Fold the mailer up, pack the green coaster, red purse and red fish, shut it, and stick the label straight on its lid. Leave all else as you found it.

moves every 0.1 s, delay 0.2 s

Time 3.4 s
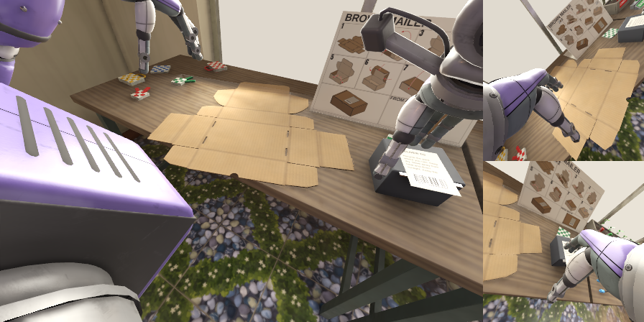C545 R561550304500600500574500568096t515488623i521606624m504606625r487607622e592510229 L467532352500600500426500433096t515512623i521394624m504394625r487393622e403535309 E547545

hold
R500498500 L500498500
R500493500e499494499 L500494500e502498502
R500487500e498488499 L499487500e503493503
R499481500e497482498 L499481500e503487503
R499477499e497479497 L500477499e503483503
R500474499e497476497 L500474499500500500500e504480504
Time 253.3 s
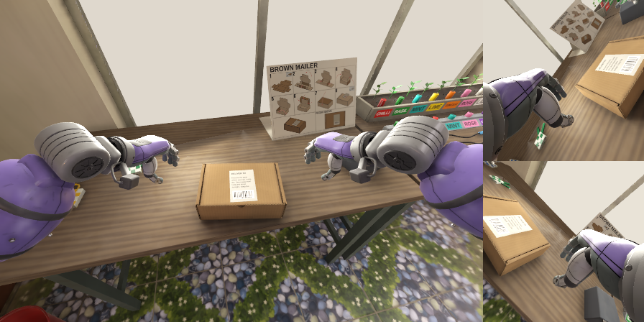C545 R553593336500599517455485588044t515518624i522576625m504576625r487576621e615563254 L453593333499598518460516410043t515483624i521425625m504424625r487424622e395575251 E499545

done
